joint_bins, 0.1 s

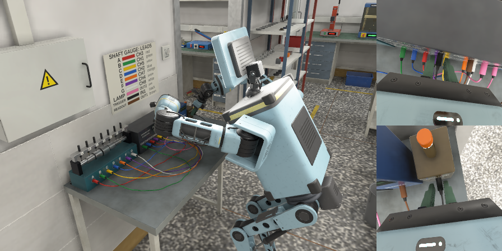R joints 140 49 -119 94 -104 53 -129, 657 -317 49, 50 -1 -87, 1 -100 1, 22. L joints 134 22 -101 87 -108 72 -110, 658 86 104, 50 0 -86, 0 -100 0, 22. Torso joints 324. Base. Camera -272 1227 829, 48 -76 -44, -85 -52 -3

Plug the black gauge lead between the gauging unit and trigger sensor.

129 129 128 130 128 129 129 63 129 129 128 130 128 129 129 51 128 128 128 128
